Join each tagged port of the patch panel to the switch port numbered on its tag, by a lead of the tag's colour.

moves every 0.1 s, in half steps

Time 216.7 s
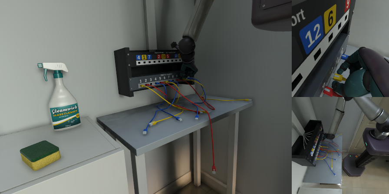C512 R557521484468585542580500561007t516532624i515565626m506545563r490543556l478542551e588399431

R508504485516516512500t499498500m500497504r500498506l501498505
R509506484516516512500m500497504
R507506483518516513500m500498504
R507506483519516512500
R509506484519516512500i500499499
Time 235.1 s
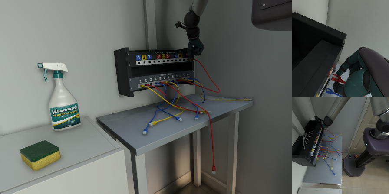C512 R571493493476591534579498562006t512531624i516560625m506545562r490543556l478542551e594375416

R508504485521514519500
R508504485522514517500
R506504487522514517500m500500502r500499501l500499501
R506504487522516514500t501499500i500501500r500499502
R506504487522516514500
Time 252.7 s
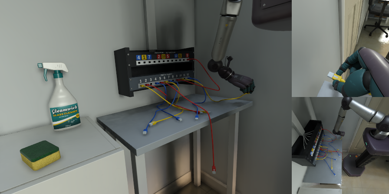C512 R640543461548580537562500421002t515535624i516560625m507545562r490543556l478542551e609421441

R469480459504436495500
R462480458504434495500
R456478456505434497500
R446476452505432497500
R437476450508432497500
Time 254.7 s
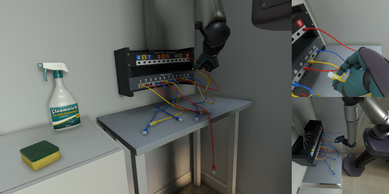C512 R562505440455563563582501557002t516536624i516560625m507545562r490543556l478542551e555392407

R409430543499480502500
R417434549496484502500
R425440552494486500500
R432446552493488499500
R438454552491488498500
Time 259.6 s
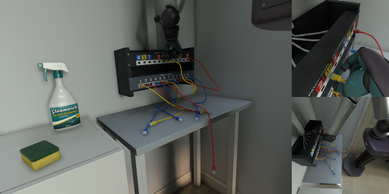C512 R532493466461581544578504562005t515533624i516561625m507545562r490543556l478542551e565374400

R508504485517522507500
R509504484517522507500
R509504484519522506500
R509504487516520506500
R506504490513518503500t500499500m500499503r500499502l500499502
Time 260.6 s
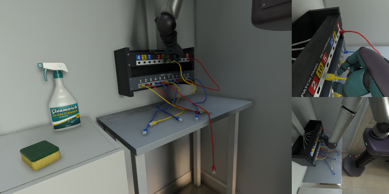C512 R533494463468571563589500546007t515531625i515563626m507544570r490541563l478540556e557380398

Rt500506500i501495500m499500504r500500503l501499504
Ri501494500
Rt500506500i501494500
Rt500505500i500494500m500500501
Rt500505500i501494500
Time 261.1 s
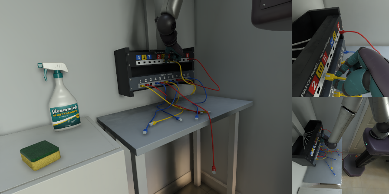C512 R533494463468571563589500546000t515537625i516557626m506544574r490541566l479539560e557380398

Rt500501499i501494499
Rt501511496i502488496m500500499r500500499l500501499
Rt502518494i503482493m500500497r500500497l501500497
R500498503t501521493i503481492
R495496506t501521493i503480492m500500497r500500497l501501497
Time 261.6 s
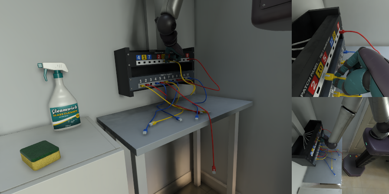C512 R533494463468571563589500546000t516539625i518554626m506544572r490541564l479539557e557380398

R488496514t501523491i502477490m500500497r500500497l501501497
R484496518t502525489i503474488m500500497
R482494524t503527488i504471486m500500497r500500497l500500498
R480494525t504528486i505468484m500500497l500500498
R480494525i506468484m500500497r500501497l500500498
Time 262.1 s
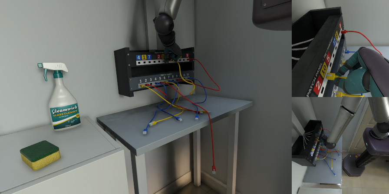C512 R532494464468571563589500545000t513542624i516556627m506544568r490541560l479540554e557381398

R478492526m500500497l500501498
R476492527t506527487m500500497r500501498
hold
R483494522503498503500t506523489i506470486
R491496513t505509496i503484493m500501503r500499502l501499503
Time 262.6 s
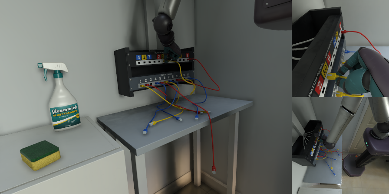C512 R531493464469572563590500544000t512543623i516557627m506544564r490542557l479541552e557381399

R499496504t504493500i500501498m500500505r500499507l501499507
R507498495t503488501i499507499m500500509r500499505l500499506
R511498494t504486502r500500503
R512498492t502489501i499506499m500500505r500500502l500500502
Rt501496500
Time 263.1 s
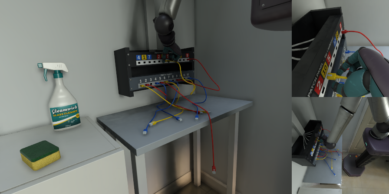C512 R532493464468571563589500545009t515529625i515563625m506544573r490540563l479539558e557380398

Rt500501500i500501500r500500502
Rr500500502
Ri500499501
Ri500499500
hold
R502498501
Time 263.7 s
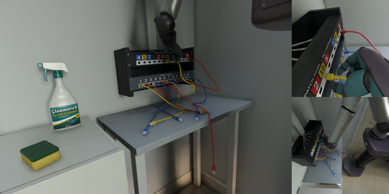C512 R533493464468571563589500545008t516530625i515563625m506544574r491540566l479539559e557380398

B499500500
R499498504 B498500500
R498498506 B496499500
R496498507 B495499500
R494498510 B494499500
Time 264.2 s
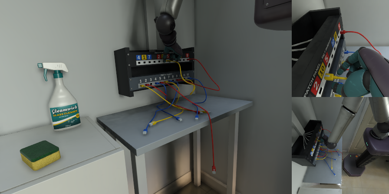C512 R533493463468571563589500545008t516530625i515563625m506544574r491540566l479539559e558380397

R492500512 B493500500
R488500516 B491499500
R487498518 B490499500
R486498519 B490499500
R484498521 B489499500
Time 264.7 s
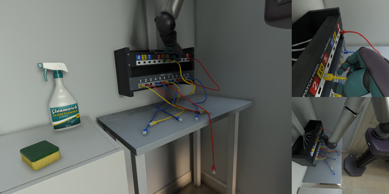C512 R533493463468571563589500545008t516530625i515563625m506544574r491540566l479539559e561382395

R482500524 B488498500
R480498525 B487498500
R481498528 B486498500
R478498528 B485498500
R478498528 B484498500
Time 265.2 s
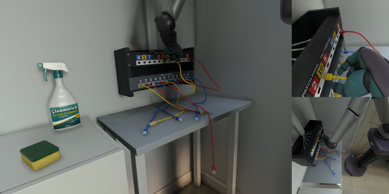C512 R533493463468571563589500545008t516530625i515563625m506544574r491540566l479539559e565384391

R476498530 B484498500
R477498533 B484498500
R475500534 B484498500
R474498536 B483498500
R472498534 B483498500
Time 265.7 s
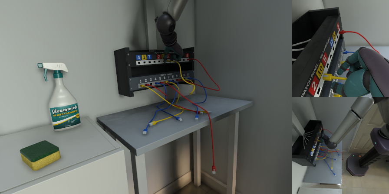C512 R533493463468571563589500545008t516530625i515563625m506544574r491540566l479539559e570388387

R474498533 B483498500
R474498533 B483498500
R474498533 B483498500
R474498533 B483498500
R475498534 B483498500
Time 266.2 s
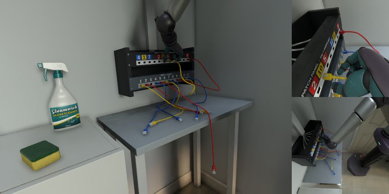C512 R533493462468571563589500545008t516530625i515563625m506544574r491540566l479539559e575393383

R475500534 B484498500
R477498533 B485498501
R476498530 B485498501
R476498530 B485499500
R479498527 B486499499
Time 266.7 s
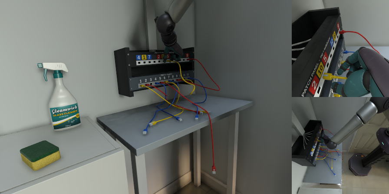C512 R533493463468571563589500545008t516530625i515563625m506544574r491540566l479539559e579399379

R480498525 B487499500
R480498525 B488498500
R483498522 B489498500
R486498522 B490499500
R488498519 B491499500
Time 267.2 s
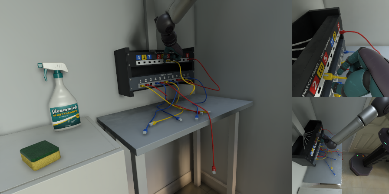C512 R533493463468571563589500545008t516530625i515563625m506544574r491540566l479539559e582404376

R488498516 B492499500
R490498515 B493499500
R492500512 B494499500
R494498510 B495499500
R496498507 B497500500
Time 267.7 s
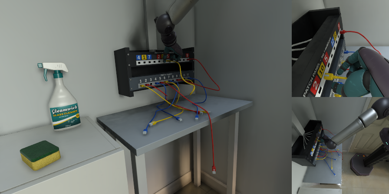C512 R533493463468571563589500545008t516530625i515563625m506544574r491540566l479539559e584407375

R499498504 B498500500
hold
hold
hold
R512478486
R522460472498498499500
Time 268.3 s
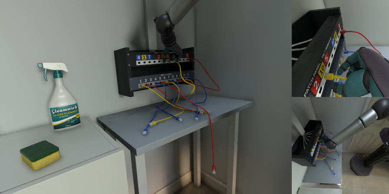C512 R533493463468571563589500545008t516530625i515563625m506544574r491540566l479539559e584408374

R534450453490484494500
R540458439479470487500
R544478435471456482500
R541500435466446475500t500498500i500502500
R538516435463438470500
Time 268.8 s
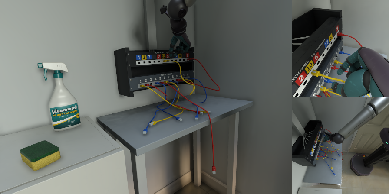C512 R539487453464579549580500559008t516530625i515563625m506544574r491540566l479539559e594389372

R534526437462434464500
R533530436465432458500
R533534436467430455500
R531538434473428452500
R530542433477428448500
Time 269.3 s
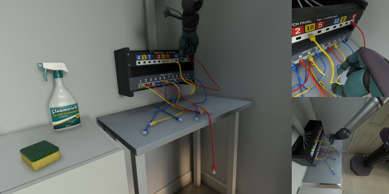C512 R546494438477597510541501591011t515528625i516565625m506544574r491540566l479539559e604383375

R527544430484426446500
R527546430489426443500
R527548427495426442500
R527550427501428442500
R526552425506428442500
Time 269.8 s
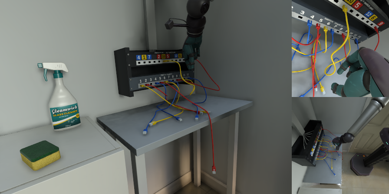C512 R553504423515599500492501600011t515528625i516565625m506544574r491540566l479539559e603384375

R528554423511428443500
R529554422516428445500
R529554422522428448500
R529556422528430453500
R529556424531432456500
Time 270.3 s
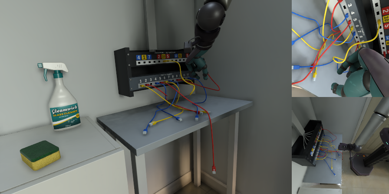C512 R559515409545585527445502584011t515528625i516565625m506544574r491540566l479539559e590388368

R531556429533436462500
R530554433533440468500
R527556439534446474500
R525558445530452478500
R519560461523466486500
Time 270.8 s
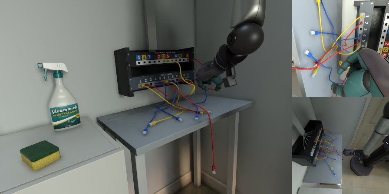C512 R565525397544564563417502555011t515528625i516565625m506544574r491540566l479539559e575402359

R513556477514478491500
R508540491
hold
hold
hold
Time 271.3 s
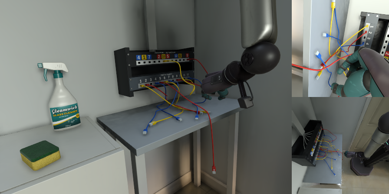C512 R566533395540558571412503547011t515528625i516565625m506544574r491540566l479539559e570412357

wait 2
R501502498
R501510498e498514499
R503520500e498524499
R503532500e500534500
R503542500e500544500
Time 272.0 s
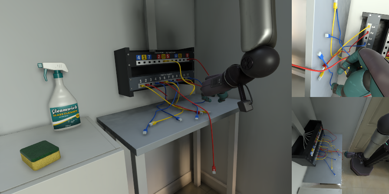C512 R566536395540558571412502547011t515528625i516565625m506544574r491540566l479539559e569415357

R504552498e500554500
R504560498e497564500
R503558500e497562500
R503554500e497556500
R503548500e500550500
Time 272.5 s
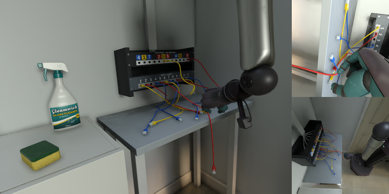C512 R566546395540558571412502547011t515528625i516565625m506544574r491540566l479539559e569426357

R503548500e500550500
R501546498e500550500
R501544498e500546500
R503544500e500546500
R503544500e500548500
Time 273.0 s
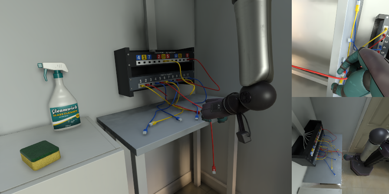C512 R566557395540558571412503547011t515528625i516565625m506544574r491540566l479539559e569436357

R503544500e500546500
R503544500e500548500
R503544500e500546500
R503542500e500546500
R501540498e500544500
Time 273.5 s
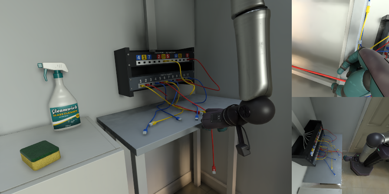C512 R566565395540558571412503547011t515528625i516565625m506544574r491540566l479539559e569445357

R501540498e500544500
R501540498e500544500
R503540500e500544500
R503540500e500542500
R503540500e500542500
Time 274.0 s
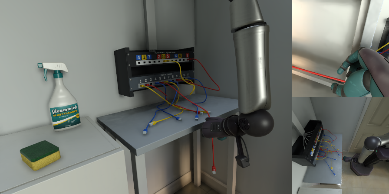C512 R566574395540558571412502547011t515528625i516565625m506544574r491540566l479539559e569453357

R503540500e500542500
R500540500e501542498
R500546500e501548498
R501554498e500556500
R503554500e500558500
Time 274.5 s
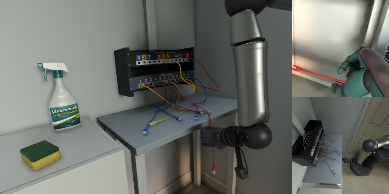C512 R566583395540558571412502547011t515528625i516565625m506544574r491540566l479539559e569462357

R503554500e500556500
R503554500e500558500
R503552500e500556500
R503550500e500552500
R503548500e500552500
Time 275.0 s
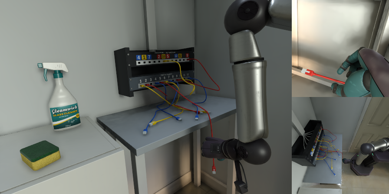C512 R566593395540558571412502547011t515528625i516565625m506544574r491540566l479539559e569473357

R501548498e500550500
R501548498e500552500
R501548498e500550500
R502544501e501548498
R502538501e504542498
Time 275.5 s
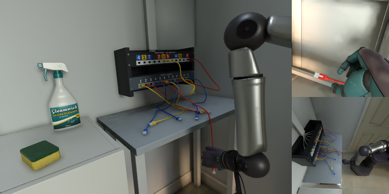C512 R566604395540558571412502547011t515528625i516565625m506544574r491540566l479539559e569483357

R503530500e504532501
R501518498e501522498
hold
hold
hold
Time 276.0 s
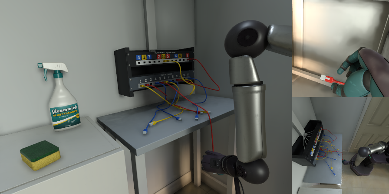C512 R566608395540558571412502547011t515528625i516565625m506544574r491540566l479539559e570487357

hold
hold
R511506518t500493500i500507500
R516512533498500499500
R519520538497500497500
R515526532
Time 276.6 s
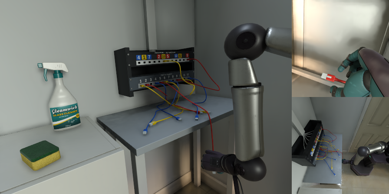C512 R568610399540559570412504547021t515522625i516572625m506544574r491540566l479539559e570488359

R513528519
R506524511
R505516504
hold
hold
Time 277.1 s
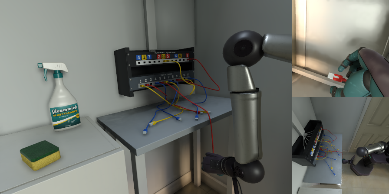C512 R569614401540559570412504547021t515522625i516572625m506544574r491540566l479539559e570492361

R500500500
Rt500506500i500496500
hold
Rt500506500i500496500
Rt499505500i499496500
Rt499505500i499496500
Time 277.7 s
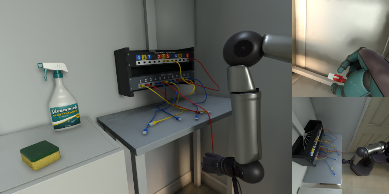C512 R569614401540559570412504547012t515528625i516567625m506544574r491540566l479539559e570492361

Rt500505500i500495500
Rt500505500i500495500
Rt500505500i500495500
Rt500505500i500495500
hold
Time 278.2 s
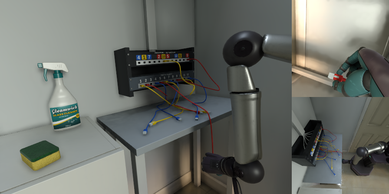C512 R569614401540559570412504547003t515535625i515562626m506544574r491540566l479539559e570492361

Rt501510496i502489496m500500499r500500499
Rt502520492i504480492m500500497r500500497l500500497
Rt503528487i505473487
R501492498t503527488m500500497r500500497
R500488497i504473487m500500497r500500497l501501498
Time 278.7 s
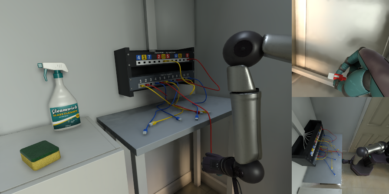C512 R569614401540559570412504547000t515537624i517560625m506544571r491540563l479539557e570492361

R500482494m500500497l501501498
R498478493t504526488m500500497r499500497l501501498
R498478493m500500497r499500497l500500498
R498480493
R498486496m500500497r500501497l500500498
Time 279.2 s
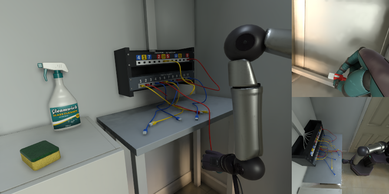C512 R568610400540559570412504547000t515537624i516559625m506544567r490540559l479540553e571489360

hold
Rm500500497l500501498
hold
Rm500501498r500501499
hold
R504494498495500503500t505530486i506470485r500502499
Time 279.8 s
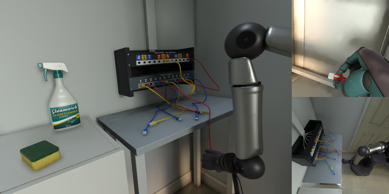C512 R568610400540559570412504547000t515537624i516559625m506545563r490542556l478541551e571488359

R507490495485502508500t505531485i506469484
R511482494472502513500
R514478491463502518500
R515474489457502521500
R516474490456502523500e589428560
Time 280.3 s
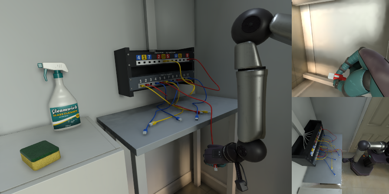C512 R569607398534576555412505547000t515537624i516559625m506545563r490543556l478541551e578478365

R516474490455502524500
R516474490455502524500
R516474490455502524500
R516474490456502525500
R518476492456502525500
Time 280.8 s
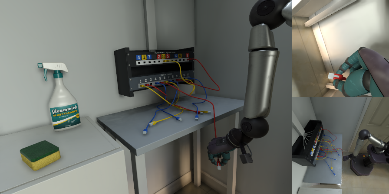C512 R572603395521594529412505547000t515537624i516559625m506545563r490543556l478541551e599466377

R518476492455504527500
R518478492453504526500
R518478492455504527500
R517480493458502524500
R515482495465502522500
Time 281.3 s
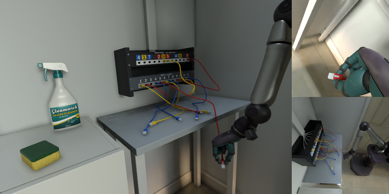C512 R574599392505600498412505547000t515537624i516559625m506545563r490543556l478541551e627464389

R511486496473502516500
R507490498
hold
R501498498497500503500t506531485
hold
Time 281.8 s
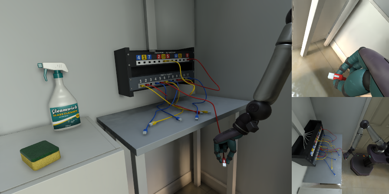C512 R575598391499599489412505547000t515537624i516559625m506545563r490543556l478541551e641467392

hold
hold
R501498498
R501494498e502496501
R501486498e500488500
R501476498e499478502
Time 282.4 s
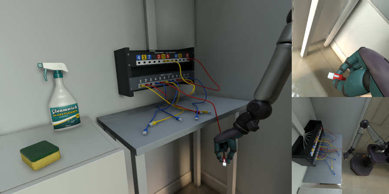C512 R575597391499599488412504547000t516537624i516559625m506545563r490543556l478541551e642467392

R501466498e499466502
R500454500e499456502
R500444500e500446500
R500434500e501436496
R501430498e502432494
